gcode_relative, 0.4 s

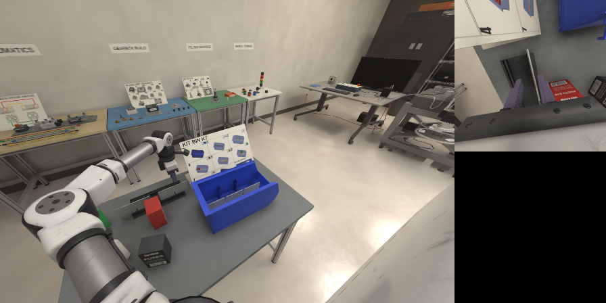R 837 -56 143, 0 0 -100, -100 -7 0, 30. Base. Head -28 36. Camera 247 -41 686, 71 -38 -59, -47 -88 0

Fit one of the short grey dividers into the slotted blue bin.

G91 G1 X-1.3 Y-0.3 Z-10.1
